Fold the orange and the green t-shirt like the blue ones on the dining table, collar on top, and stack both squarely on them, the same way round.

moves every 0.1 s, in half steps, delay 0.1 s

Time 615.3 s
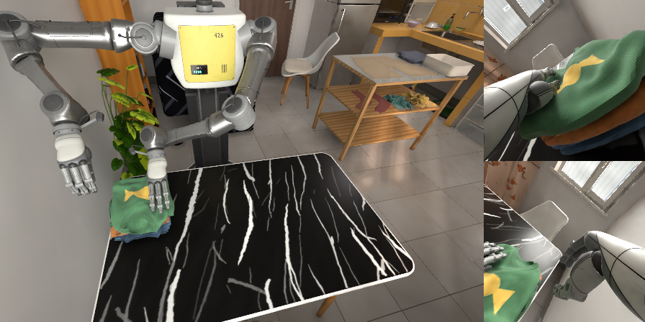C542 R393628364510597478541476412046t514520634i525582635m507581635r488582632e319553456 L427672388507597475472526592039t530395601i529345605m505335610r481344606e501605434

L502506501500498500500
L500506503
L500506503
R502498501 L502508501
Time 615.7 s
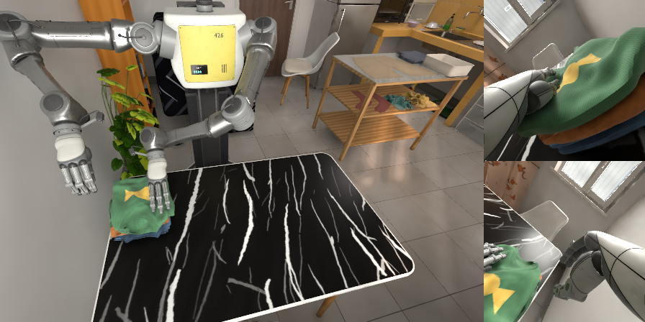C542 R393628364510597478541476412046t514520634i525582635m507581635r488582632e319553456 L427674388508596475471526592038t531394600i529345605m505334610r481344606e500605435

L502508501t499504505
L502508501e500516510
L502510501t498506507e501522514
L503510503e500520513
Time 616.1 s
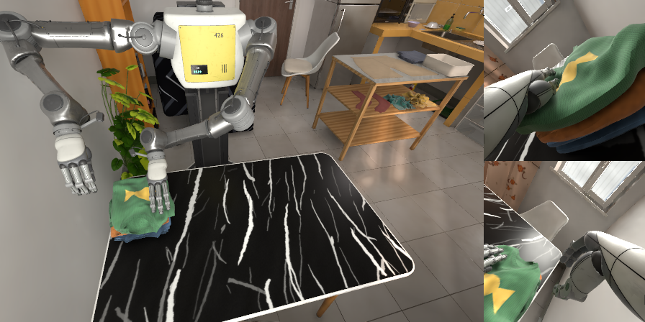C542 R393628364510597478541476412046t514520634i525582635m507581635r488582632e319553455 L426675388508596474471527592037t531393598i529345605m505334609r481344606e500607436

L502498501500500500500t498507509m499501502e497498500
Lt498508510
Lt498508509
hold
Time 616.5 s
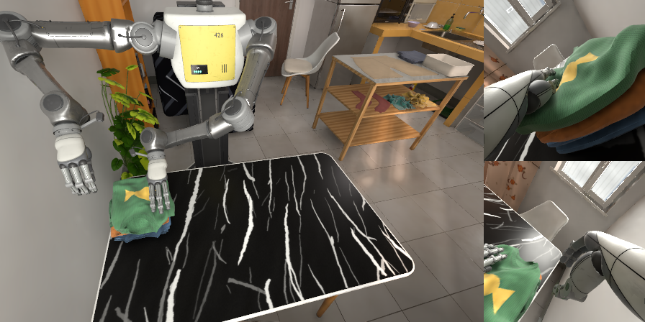C542 R393628364510597478541476412046t514520634i525582635m507581635r488582632e319553455 L426674388508596473471528592038t531394599i529345605m504334610r481344606e500608437

Lt498508509m500501501
hold
L503500503504500501500t498509509
L503486503
L502472501t498509509
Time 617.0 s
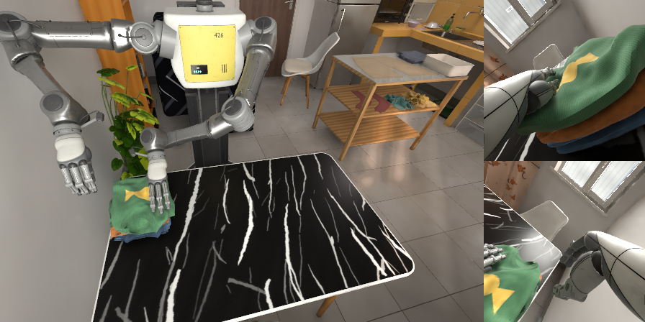C542 R393628364510597478541476412046t514520634i525582635m507581635r488582632e319553455 L426674388508596474471527592038t531395600i529345605m504334610r481344606e500608436

L502462501
L503458503t499505505m500500499
L502458504t499504504
L502458501t500500501e500478487
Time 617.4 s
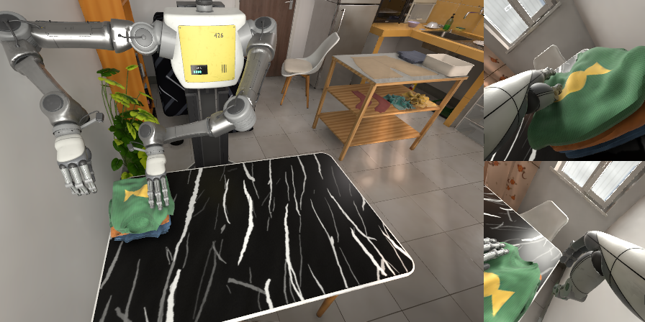C542 R393628364510597478541476412046t514520634i525582635m507581635r488582632e319553456 L427667388507597475471526592046t529403608i529345605m504335611r481344606e502605434

L502456501t501495496e499474486
L502456501t502494494e498466483
L502458501t502493493e498456480
L506460499e501448477
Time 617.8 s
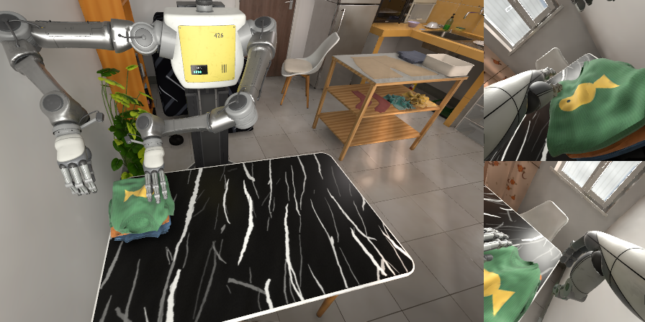C542 R393628364510597478541476412046t514520634i525582635m507581635r488582632e319553456 L427658388507597475471526592043t529400606i529345605m504335610r481344606e503600431

L513462497501502498500e506446477
L519464492503504500500e519456480
L523464491503504500500e528468484
L525464492503504500500e524462483
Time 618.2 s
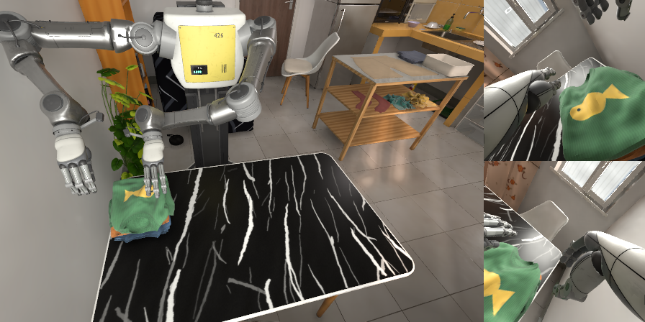C542 R393628364510597478541476412046t514520634i525582635m507581635r488582632e319553456 L429650387507597476472525593039t530396602i529345605m504335610r481344606e506589426

L525464492503504500500e521446481
L523466491504504501500e521452484
L523466491504504501500
L525466492503504500500
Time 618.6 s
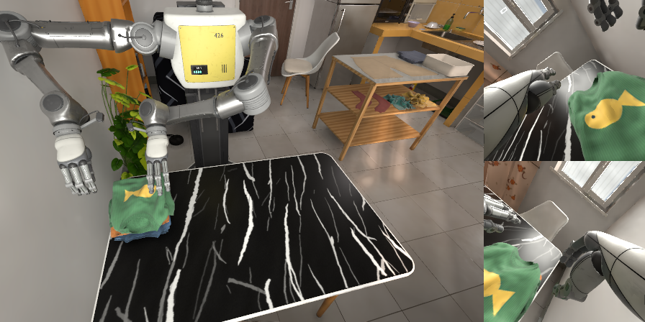C542 R393628364510597478541476412046t514520634i525582635m507581635r488582632e319553456 L434643385506597478475523594039t530396602i529345605m504335610r481344606e511579422

L525466492503504500500
L522466492503504500500
L522466492503504500500
L523466491502504501500
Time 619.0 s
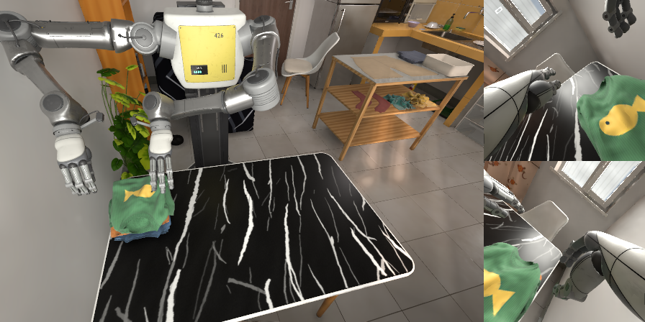C542 R393628364510597478541476412046t514520634i525582635m507581635r488582632e319553456 L439636382505598480478521595039t530396602i529345605m504335610r481344606e518575421

L525466492502504501500
L525468492503502500500e524474496
L515478497503502500500
L506490499
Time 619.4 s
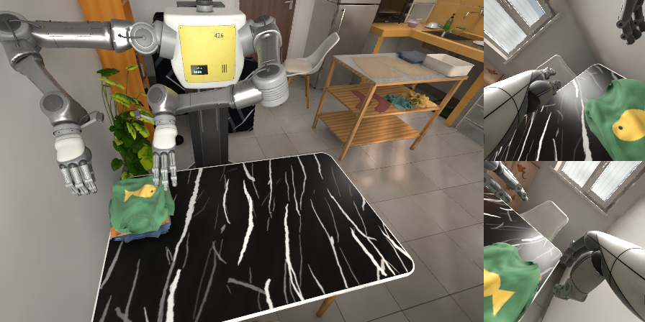C542 R393628364510597478541476412046t514520634i525582635m507581635r488582632e319553456 L443629380504598481481519596039t530396602i529345605m504335610r481344606e525570420

hold
hold
R496514505506506499500 L509522508500498500500
R489532507510512498500 L517544514499496502500
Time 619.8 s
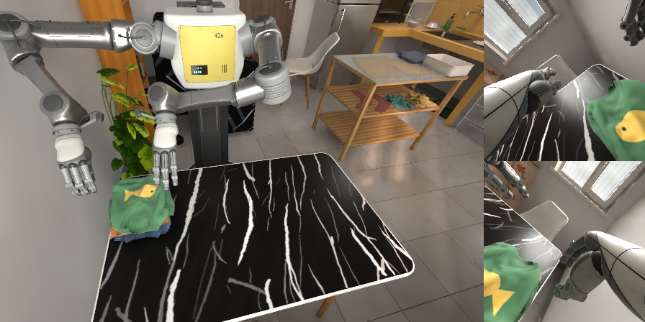C542 R393628364510597478541476412046t514520634i525582635m507581635r488582632e319553456 L444628380504598482481519596039t530396602i529345605m504335610r481344606e525569420

R486538507513516497500 L520552514499496502500
R486538507513516497500 L518550512500496500500e503530505
R486538507513514497500 L520552514500494500500e503526505
R486538507511514499500 L519552515
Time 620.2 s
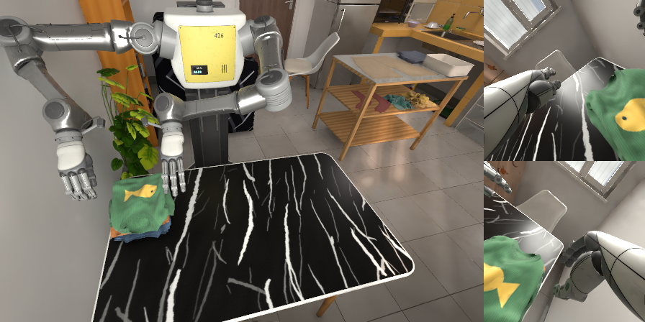C542 R390636365511598486531483406046t514520634i525582635m507581635r488582632e319557455 L448639382504598482479519596039t530396602i529345605m504335610r481344606e527576421

R486536507511516499500 L519550515500496500500
R488538508513516497500 L518552512500496500500
R492540506508510499500 L514552509499496502500
R497544503503504500500 L508554506e491530508
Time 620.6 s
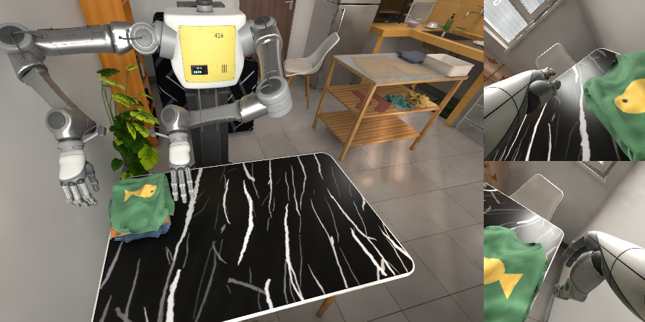C542 R387645366512599494520492402046t514520634i525582635m507581635r488582632e320561453 L451650384505598482475519595039t530396602i529345605m504335610r481344606e529583423

R499548502 L503554505
R500548503 L500554503
R500548503 L502554501
R503548503 L503556503e484530510
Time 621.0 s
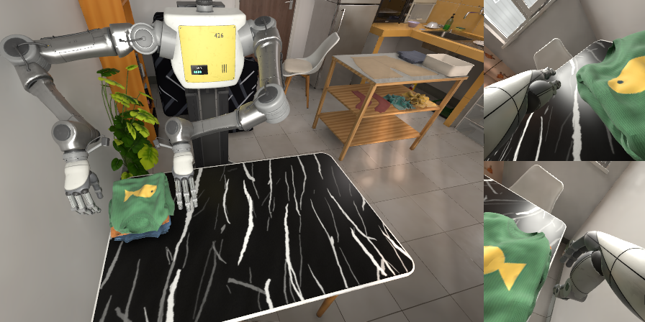C542 R386654366512599495518493402046t514520634i525582635m507581635r488582632e320570453 L452661385505598482474519595039t530396602i529345605m504335610r481344606e528590425

R503548503 L503554503
R500544503 L500550503
R500528503 L500530503
hold
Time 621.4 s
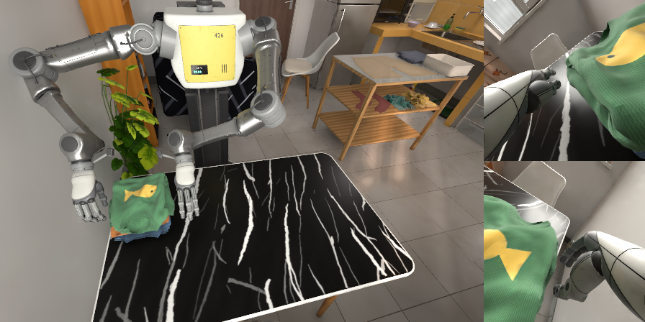C542 R386666366512599495518493402046t514520634i525582635m507581635r488582632e322579453 L452675385505598482474519595039t530396602i529345605m504335610r481344606e525597427

hold
hold
hold
R503498503 L497498500
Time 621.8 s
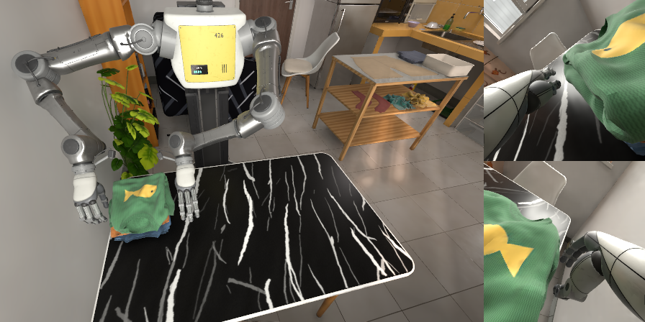C542 R386668366512599495518493402046t514520634i525582635m507581635r488582632e322581453 L452676385505598482474519595039t530396602i529345605m504335610r481344606e525598428

R507496504 L493498499
R509496505 L490498500
R509498505 L491498498
R510498503 L491498498
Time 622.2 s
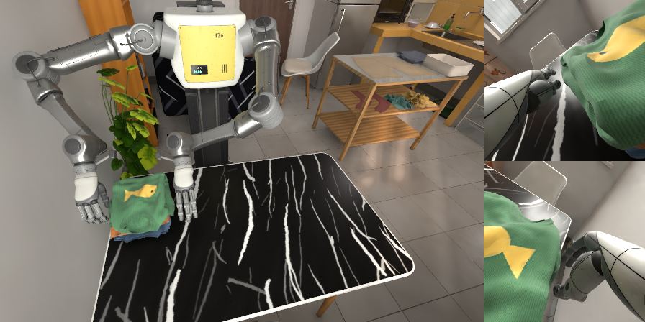C542 R387667367512599495518493402046t514520634i525582635m507581635r488582632e322581453 L450676384505598482474519595039t530396602i529345605m504335610r481344606e524598428

R510496503 L492498501
R509496505 L492498501
R509498505 L490498500
R507498504 L490496500
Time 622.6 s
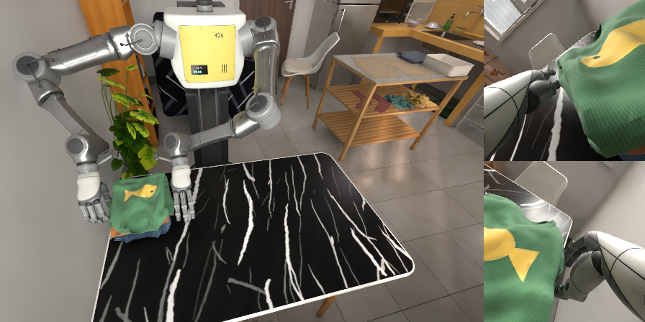C542 R389667367512599495518493402046t514520634i525582635m507581635r488582632e322582452 L448676384505598482474519595039t530396602i529345605m504335610r481344606e522598428

R507496504 L492496501
R509496505 L492498501
R510498503e505500491 L490498500e484494497
R509498502 L491498498
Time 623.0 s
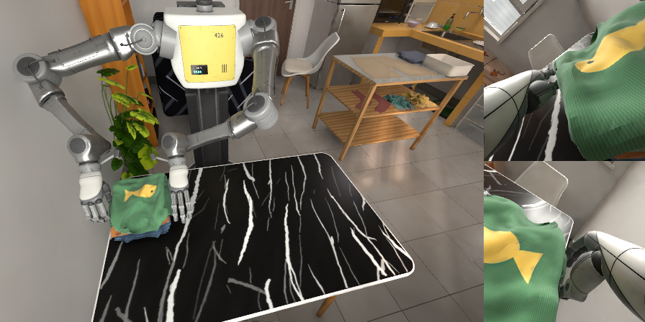C542 R391667368512599495518493402046t514520634i525582635m507581635r488582632e323583452 L446676384505598482474519595039t530396602i529345605m504335610r481344606e520599428

R507498504 L491498498
R509498505 L492498501e488510505
R509496505500502500500 L492496501e491516508
R509496505 L490496500498500499500e490518510
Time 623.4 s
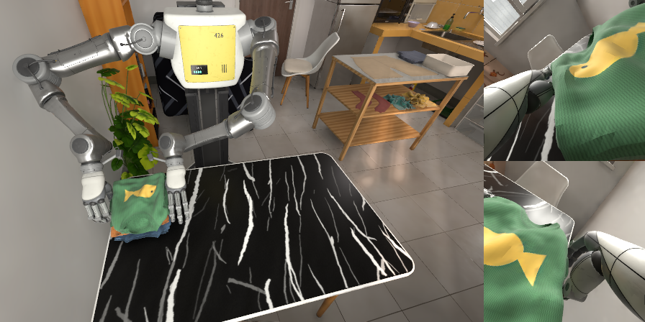C542 R392667368512599495518493402046t514520634i525582635m507581635r488582632e323583451 L444676383505598482474519595039t530396602i529345605m504335610r481344606e517599428

R510498503 L490498500e490520510
R510498503 L492500501e492518509
R509498505 L493498499500500500500e492516509
Lt500500499e495510506
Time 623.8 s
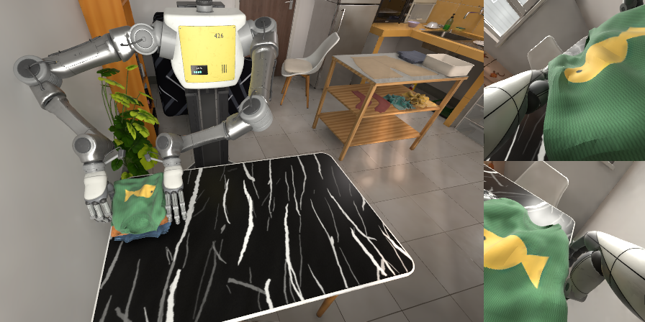C542 R394667368512599495517493402046t514520634i525582635m507581635r488582632e324584451 L442676382505598481474519595039t530396602i529345605m504335610r481344606e516602430

R503498503i500499500
hold
hold
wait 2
R490498500 L518498507t500499500
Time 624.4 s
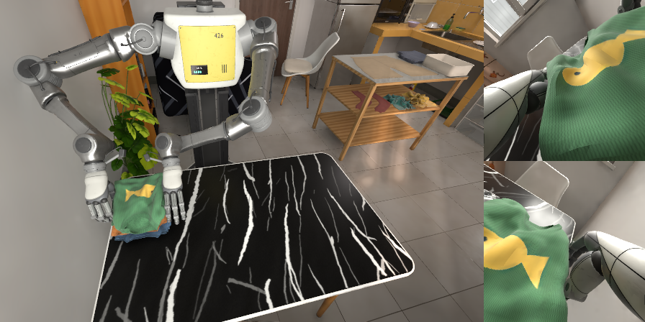C542 R394667368512599495517493402046t514520634i525581635m507581635r488582632e324584450 L441676382505598482474519595039t530396600i529345605m504335610r481344606e516604431

R477498497 L534498509
R471498494 L542498511
R473496496500498500500 L541498510
R475490495 L534492509
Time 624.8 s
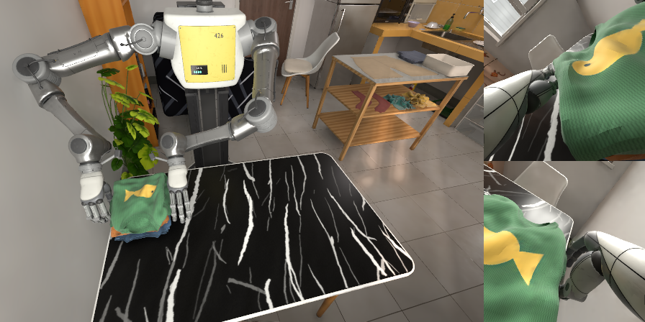C542 R390667367512599495517493402046t514520634i525581635m507581635r488582632e323582452 L447676384505598481474519595039t531395601i529345605m504335610r481344606e522604431

R481482498 L525482507t500501501e524486493
R490472497 L513470506e515480491
R497464497 L505462504e508478491
R500460500 L502458501e505478491
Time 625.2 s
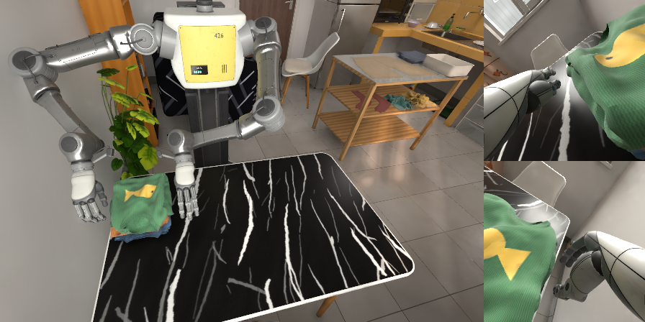C542 R386664366512599495518493402046t514520634i525581635m507581635r488582632e322577452 L452673385505598481474519595039t530395601i529345605m504335610r481344606e528602430

R498458499 L502458501e505480491
R500458500 L502458501e505480491
R498458499 L500456503e503478490
R500458500 L500456503
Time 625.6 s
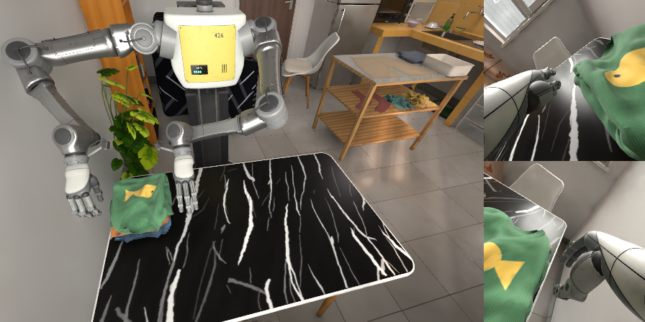C542 R386656365512599495518493402046t514520634i525581635m507581635r488582632e321570452 L452664385505598481474519595039t530396602i529345605m504335610r481344606e529597428

R500460500499500502500 L502456501500500500500
R503462500496496502500 L500458500500502500500
R506464499494492501500 L498458499500504500500
R506464499493492502500 L496458499500506500500e505472491
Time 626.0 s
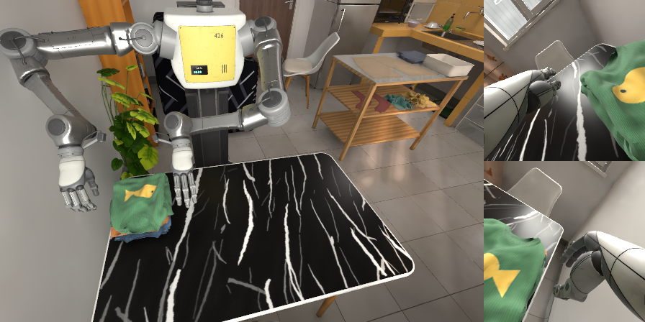C542 R386648365511599494519492402046t514520634i525581635m507581635r488582632e320564452 L452655385505598481475519595039t530396602i529345605m504335610r481344606e531593426

R506464499493492502500 L498458499500506500500e503470490
R506464499493490502500 L498458499500506500500e504476493
R507464498493490502500 L498456499498504499500e504476493
R507464498492490501500 L497458500498504499500e501474493
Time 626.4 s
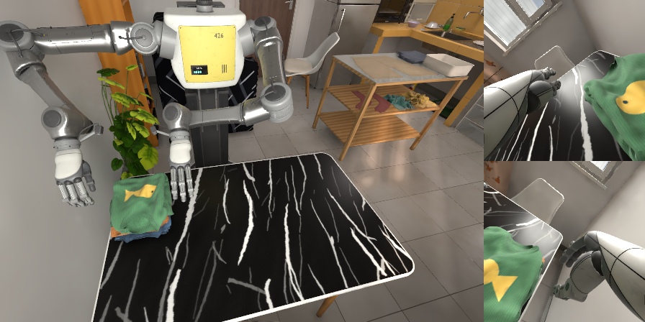C542 R386640364510599490526487404046t514520634i525581635m507581635r488582632e320559454 L451646384504598481479519596039t530396602i529345605m504335610r481344606e532587424

R506464499492490501500 L497458500500506500500e504472493
R507462501493492502500 L498456499499506502500
R507462501493492502500 L498458499499504502500
R506464499492490501500 L498458499500504500500
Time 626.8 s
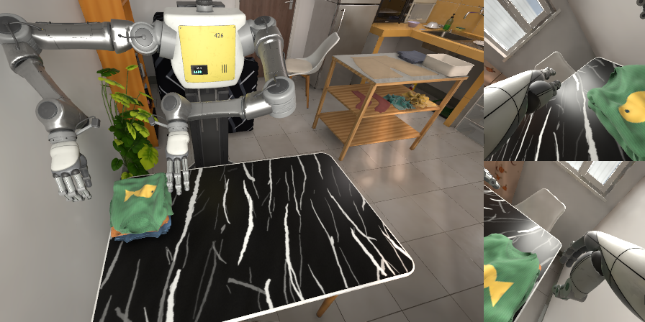C542 R388633363510598485533482407046t514520634i525581635m507581635r488582632e319554455 L450637383503598480483520596039t530396602i529345605m504335610r481344606e533582423

R506466499492490501500 L497458500498506499500
R506464499493490502500 L498456499498506499500
R506466499493492502500 L498460499500504500500e499472494
R504478501 L500476500
